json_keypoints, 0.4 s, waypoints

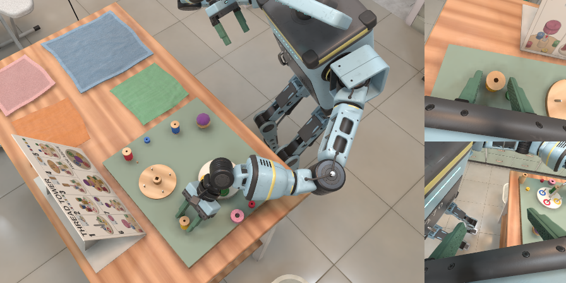R 326 -61 275, -21 74 -64, 83 48 28, 110. L 719 386 59, 66 16 -74, 23 -97 -1, 46. Base. Camera 816 772 1202, -22 -46 -86, -90 43 0
{"right": {"points": [350.8, -149.3, 351.7, 271.9, -91.8, 256.4, 380.3, -29.8, 292.7]}, "left": {"points": [640.1, 366.2, 146.8, 726.7, 353.3, 58.4, 711.4, 417.7, 58.8]}, "base": [0.0, 0.0, 0.000]}

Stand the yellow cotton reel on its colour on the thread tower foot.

{"left": {"points": [638.8, 366.8, 144.5, 722.7, 366.3, 56.5, 713.6, 404.5, 56.4]}, "base": [0.7, 0.5, 0.000]}
